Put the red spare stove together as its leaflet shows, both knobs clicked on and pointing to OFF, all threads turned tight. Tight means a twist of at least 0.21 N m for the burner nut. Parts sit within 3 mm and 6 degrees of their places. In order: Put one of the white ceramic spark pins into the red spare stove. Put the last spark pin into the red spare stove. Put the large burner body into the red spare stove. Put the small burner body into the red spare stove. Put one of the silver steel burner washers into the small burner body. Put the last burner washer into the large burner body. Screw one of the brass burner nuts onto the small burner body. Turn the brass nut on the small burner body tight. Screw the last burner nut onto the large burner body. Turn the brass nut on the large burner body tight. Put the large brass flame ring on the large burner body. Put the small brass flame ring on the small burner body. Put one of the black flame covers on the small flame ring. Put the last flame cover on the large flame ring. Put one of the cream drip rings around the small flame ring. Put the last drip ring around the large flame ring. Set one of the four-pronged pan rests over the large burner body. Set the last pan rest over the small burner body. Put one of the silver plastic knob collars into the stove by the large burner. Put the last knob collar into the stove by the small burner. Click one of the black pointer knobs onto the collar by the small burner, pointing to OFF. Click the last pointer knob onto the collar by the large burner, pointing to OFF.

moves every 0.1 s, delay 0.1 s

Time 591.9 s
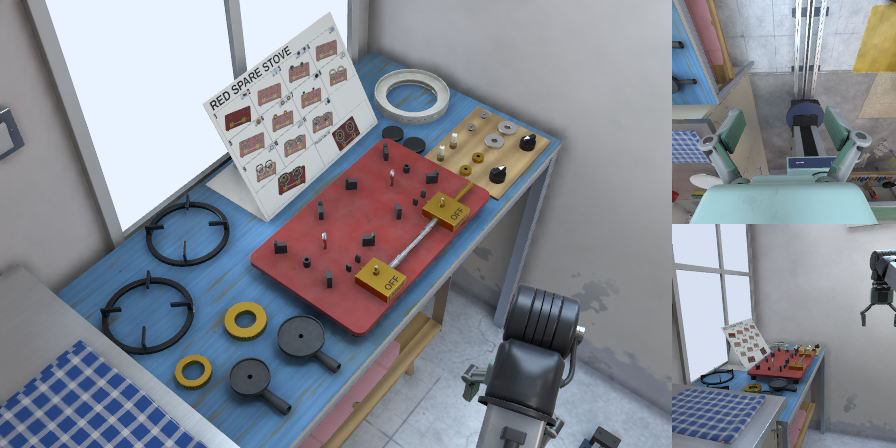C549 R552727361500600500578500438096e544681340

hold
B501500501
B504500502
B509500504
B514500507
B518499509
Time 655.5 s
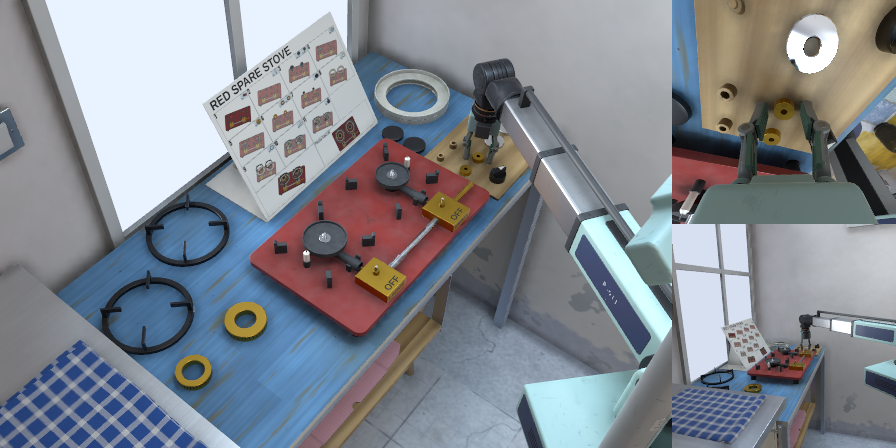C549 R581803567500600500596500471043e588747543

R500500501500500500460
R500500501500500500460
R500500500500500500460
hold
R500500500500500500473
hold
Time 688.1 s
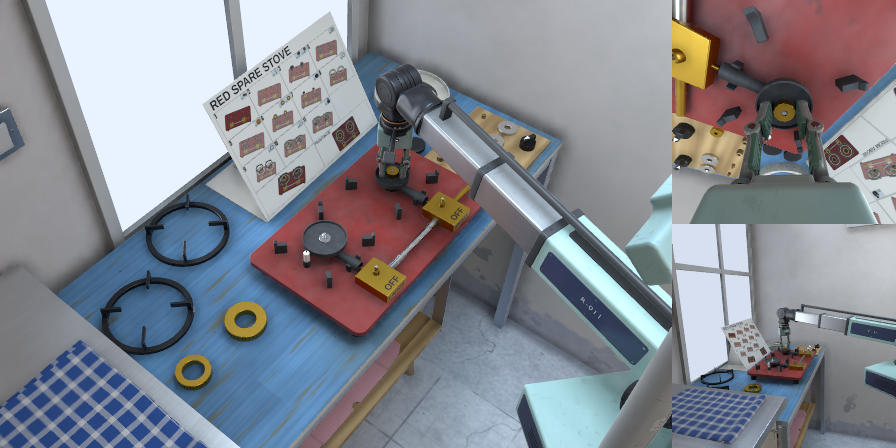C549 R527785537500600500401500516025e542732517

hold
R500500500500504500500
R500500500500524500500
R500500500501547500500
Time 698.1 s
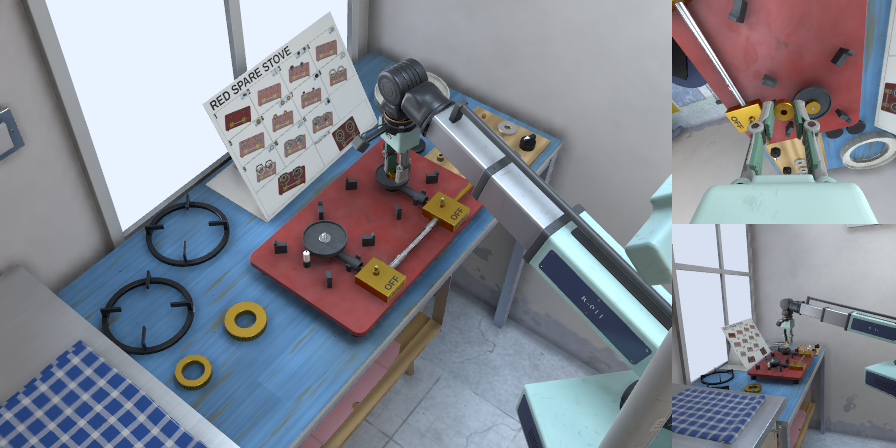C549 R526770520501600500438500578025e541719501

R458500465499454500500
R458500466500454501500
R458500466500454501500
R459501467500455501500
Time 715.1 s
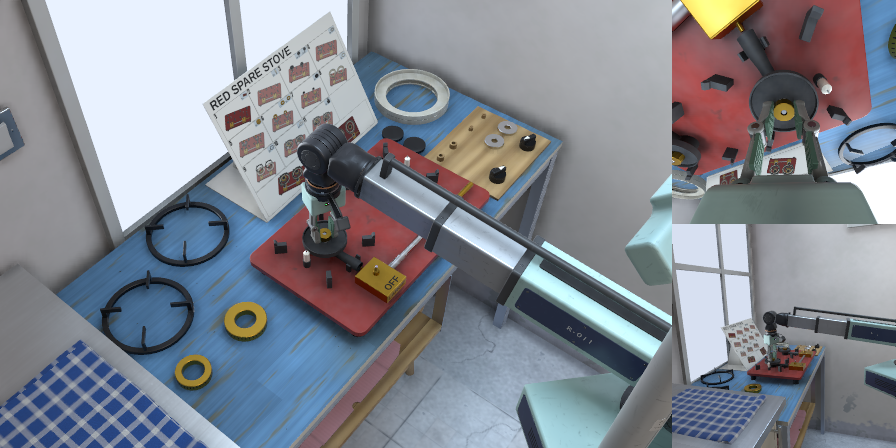C549 R490785492500600500409500459025e510731478

R500500500500554500500
R500500500500565500500
R500500500500568500500
R500500500500570500500
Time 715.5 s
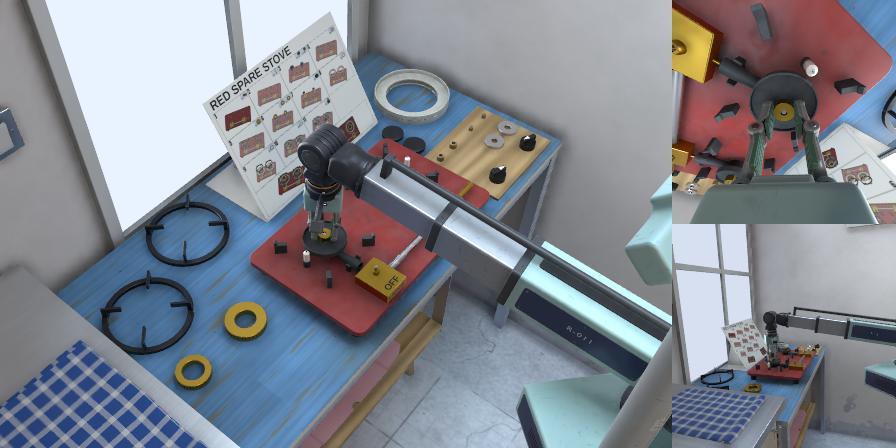C549 R490785492500600500402500519025e511731478

R500500500500570500500
R500500500500570500500
R500500500500570500500
R500500500500570500500
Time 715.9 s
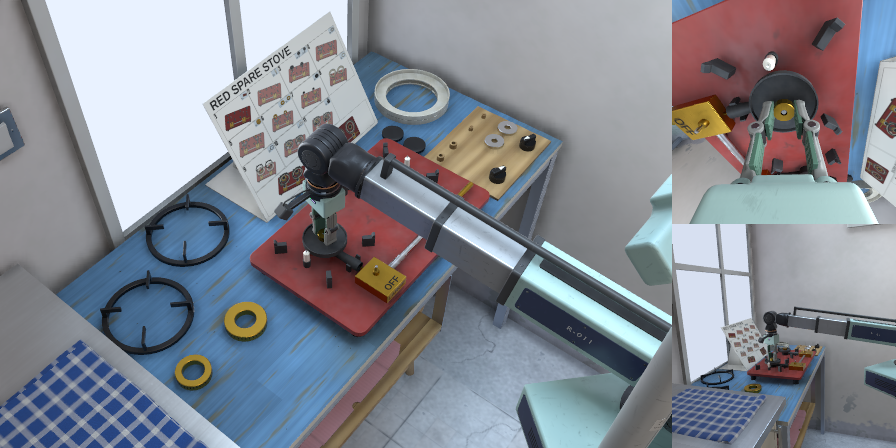C549 R490785492500600500439500579025e511731478

R500500500500570500500
R500500500500570500500
R500500500500570500500
R500500500500570500500
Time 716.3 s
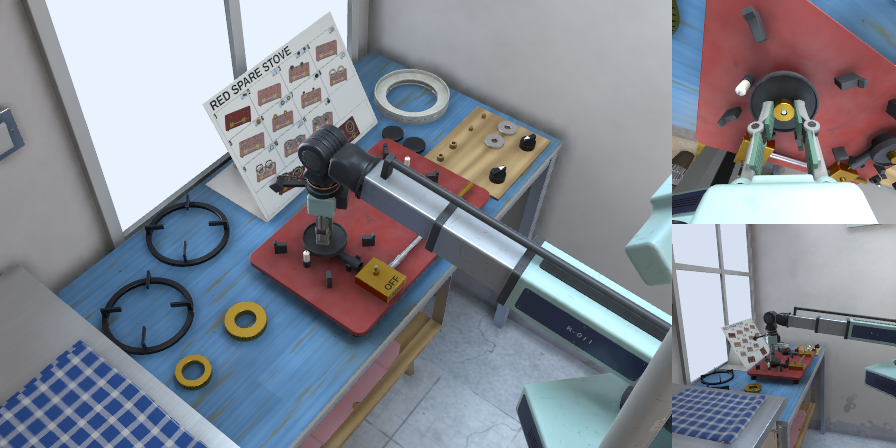C549 R490785492500600500528500596025e511731478

R500500500500570500500
R500500500500570500500
R500500500500570500500
R500500500500570500500
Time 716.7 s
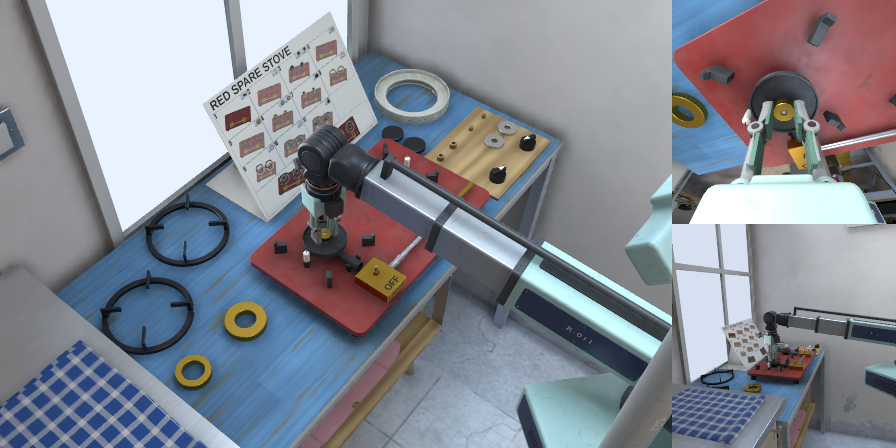C549 R490785492500600500590500544025e511731477

R500500500500570500500
R500500500500570500500
R500500500500570500500
R500500500500570500500
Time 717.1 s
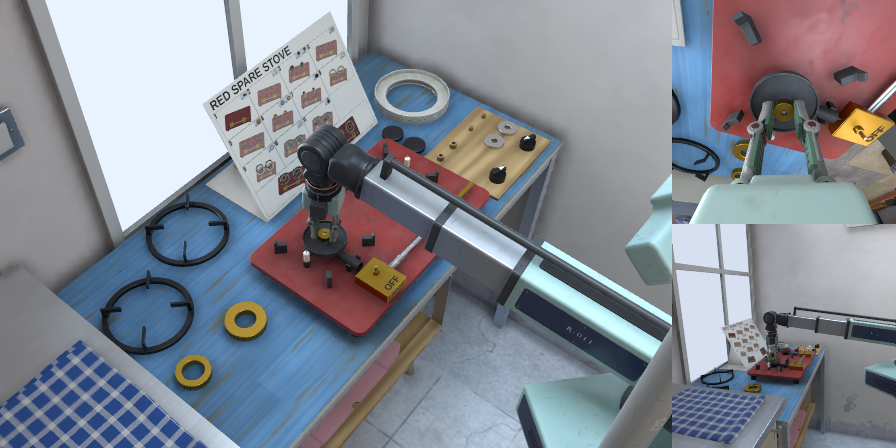C549 R490785492500600500593500464025e511732477

R500500500500570500500
R500500500500570500500
R500500500500557500500
R500500500500535500500
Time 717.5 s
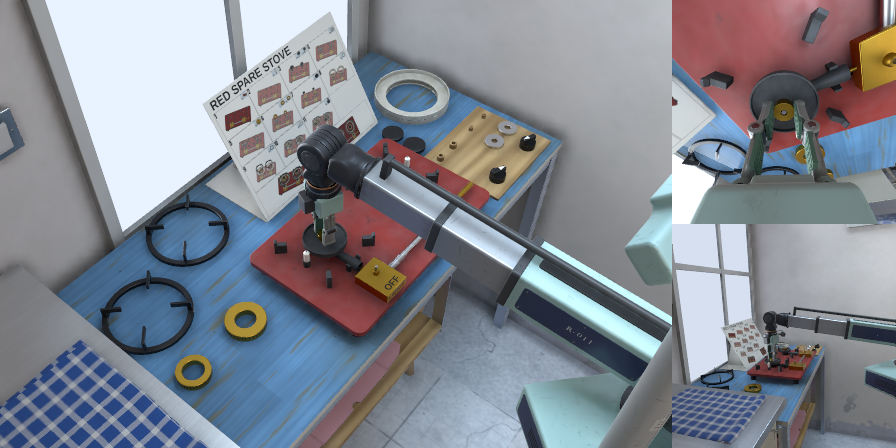C549 R490785492500600500537500407025e510732478

hold
hold
hold
hold
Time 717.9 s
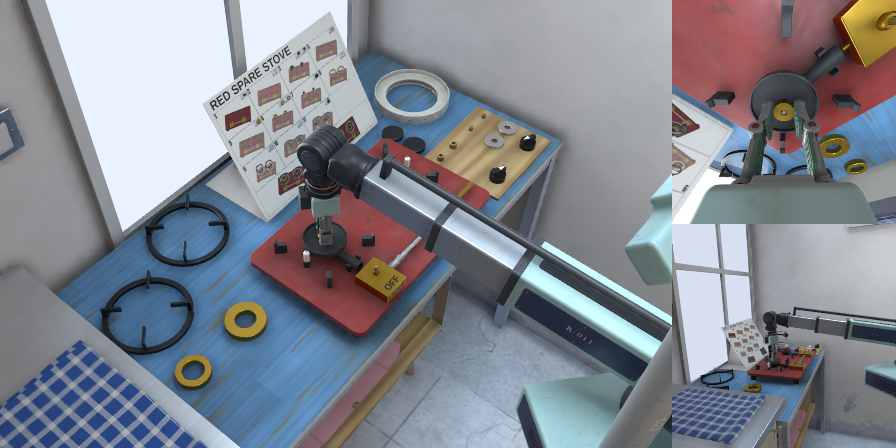C549 R490785492500600500517500401025e510732478

R500500500500500500511
hold
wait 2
R500500500500496500500
R500500500500477500500
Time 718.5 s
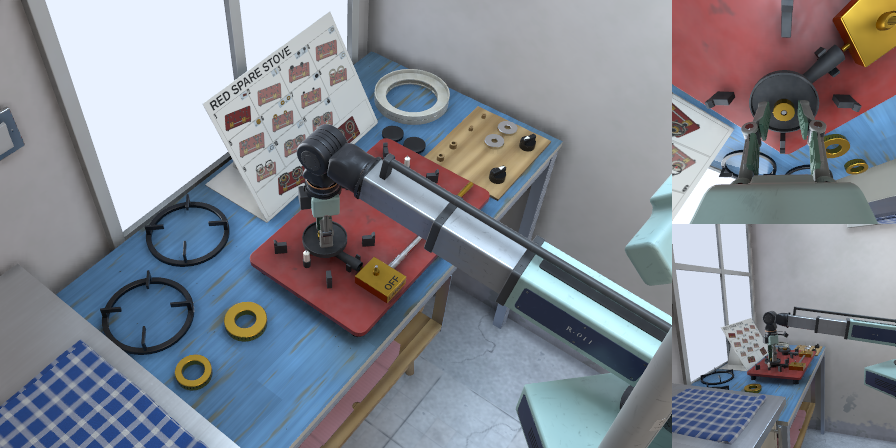C549 R490785492500600500517500401036e510732478

R500500500500454500500
R500500500500437500500
R500500500500430500500
R500500500500428500500
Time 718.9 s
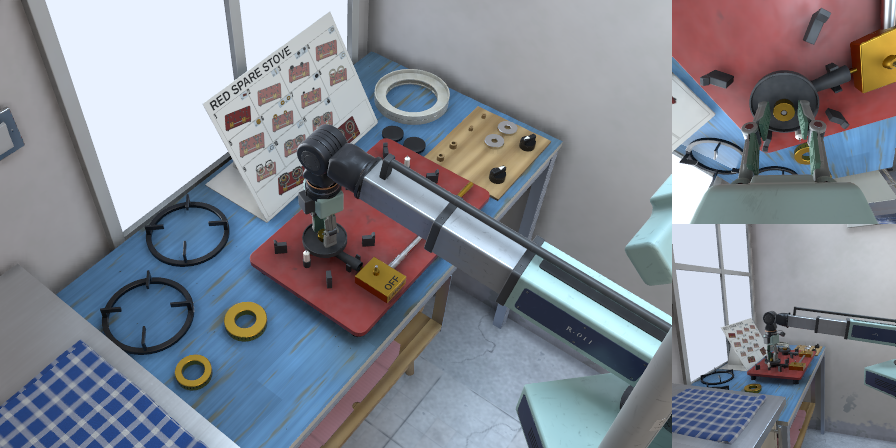C549 R490785492500600500556500417036e510732478

R500500500500428500500
R500500500499428500500
R500500500499428500500
R500500500500428500500
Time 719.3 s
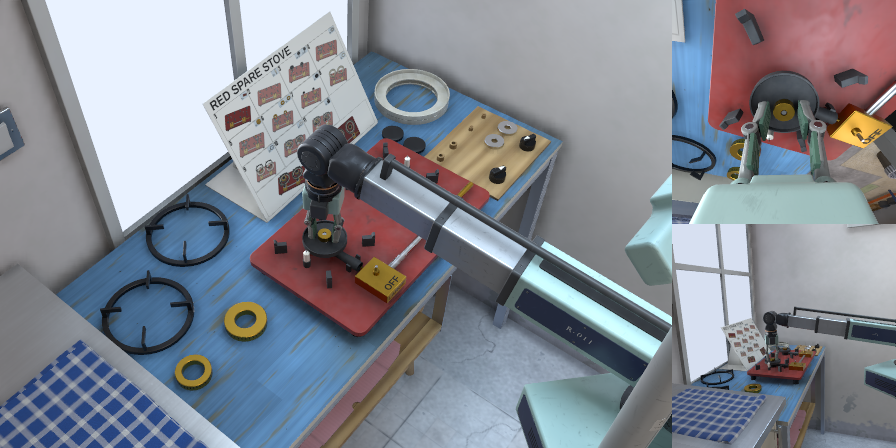C549 R490785492500600500599500488036e511732478

R500500500500428500500
R500500500500428500500
R500500500500427500500
R500500500500427500500
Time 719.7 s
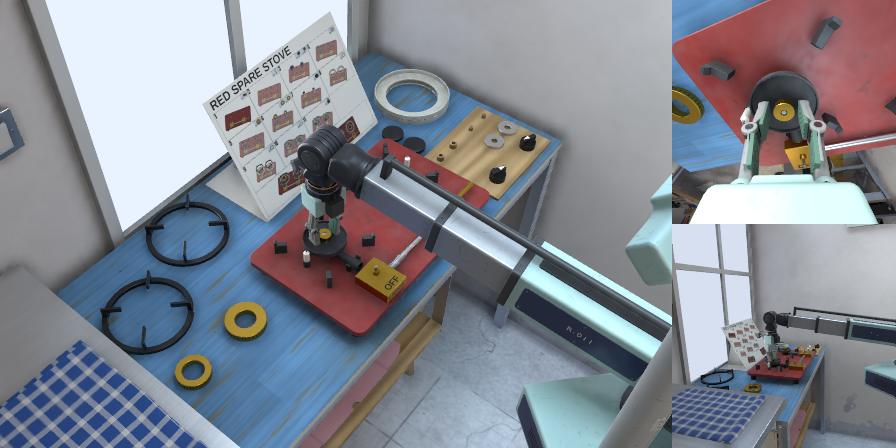C549 R490785492500600500581500559036e511732478

R500500500500428500500
R500500500500428500500
R500500500500428500500
R500500500500428500500
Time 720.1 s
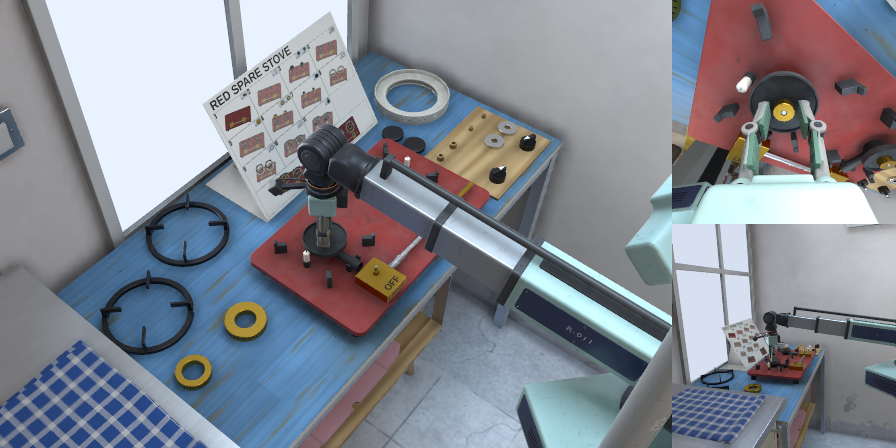C549 R490785492500600500498500600036e511732478

R500500500500428500500
R500500500500428500500
R500500500500428500500
R500500500500428500500
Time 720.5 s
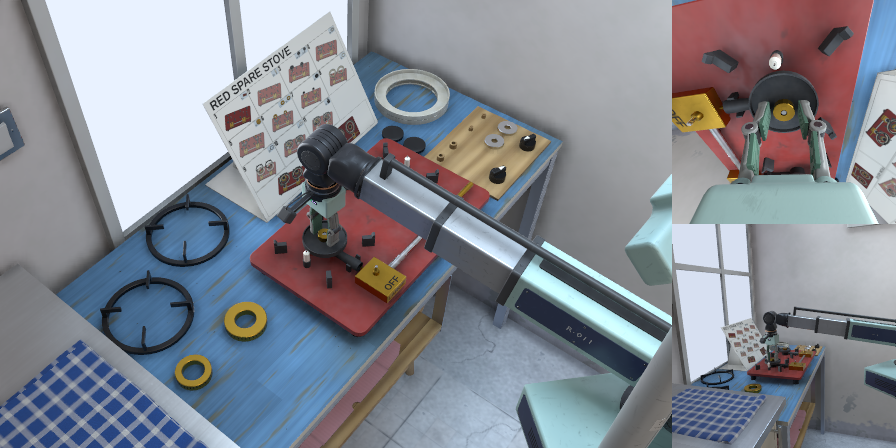C549 R490785492500600500423500564036e510732478

R500500500500431500500
R500500500500451500500
R500500500500474500464
hold
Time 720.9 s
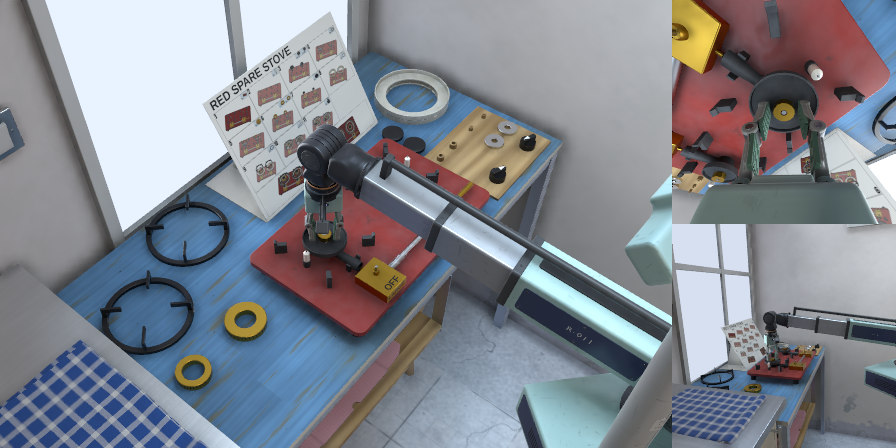C549 R490785492500600500400500491036e510732478

hold
hold
R500500500500504500500
R500500500500524500500
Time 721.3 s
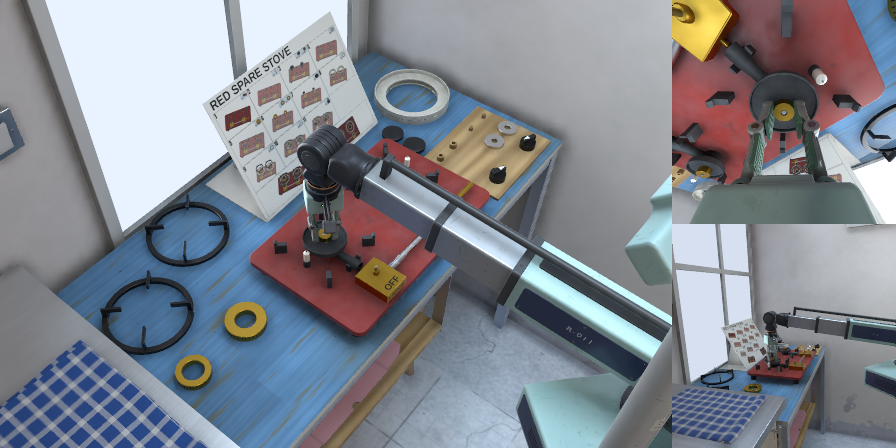C549 R490785492500600500401500483025e510732478

R500500500500547500500
R500500500500564500500
R500500500500570500500
R500500500500571500500
